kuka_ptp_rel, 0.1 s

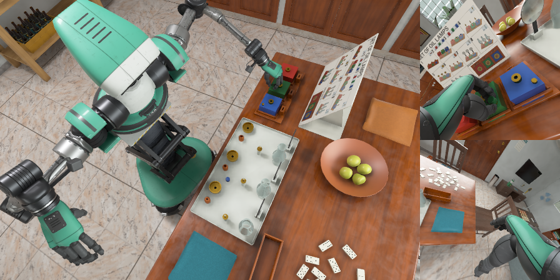R joints 106 82 -39 110 -99 115 -142, 398 -418 435, 0 0 -100, 94 -34 0, 96, tips 15 -12 123, 21 106 124, 4 106 125, -13 107 122, -28 104 102. L joints 80 115 -88 118 70 -33 29, 405 519 80, 5 1 -100, -97 -22 -6, 9, tips 15 -34 125, 24 -60 126, 5 -55 125, -10 -43 56, -22 -41 51. Torso joints 182. Base. Camera 755 -260 1092, -36 31 -88, 78 62 -10

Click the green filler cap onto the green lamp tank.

R: PTP_REL {A1 0.02, A2 -0.16, A3 -0.04, A4 -0.12, A5 -0.13, A6 0.04, A7 -0.02}
L: PTP_REL {A1 0.03, A2 0.07, A3 0.59, A4 0.01, A5 0.66, A6 -0.53, A7 -0.44}
L: GRIP(0.0)
